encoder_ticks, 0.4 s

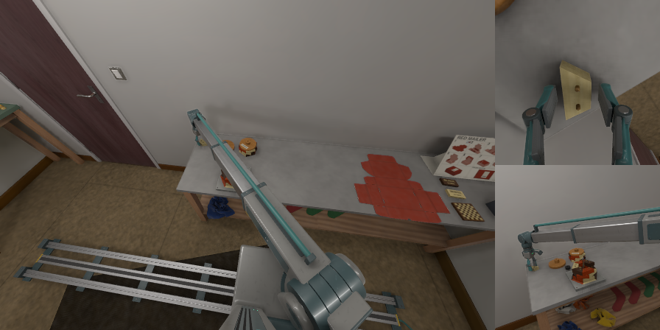R joints -38 81 285 285 0 -82 -15, 849 631 27, 0 0 -100, -80 60 0, 51. Torso joints 552. Base. Camera 28 180 899, 60 8 -80, 14 -99 0
1613,2975,285,285,2051,1120,1882,51,552,0,0,2048

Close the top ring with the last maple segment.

1613,2970,285,285,2051,1125,1885,12,552,0,0,2048
